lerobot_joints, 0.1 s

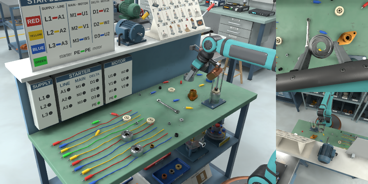R joints -6 -17 108 7 64 166, 572 72 188, 40 14 -91, 32 -95 -1, 57. Base. Camera -304 1097 811, 70 -53 -48, -60 -80 2
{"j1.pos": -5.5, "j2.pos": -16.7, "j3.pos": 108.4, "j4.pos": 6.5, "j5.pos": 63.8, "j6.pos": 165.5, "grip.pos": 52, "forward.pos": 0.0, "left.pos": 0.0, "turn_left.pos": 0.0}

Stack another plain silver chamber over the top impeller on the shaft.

{"j1.pos": -0.1, "j2.pos": -19.5, "j3.pos": 107.1, "j4.pos": 5.1, "j5.pos": 67.8, "j6.pos": 167.1, "grip.pos": 46, "forward.pos": 0.1, "left.pos": 0.0, "turn_left.pos": 0.0}
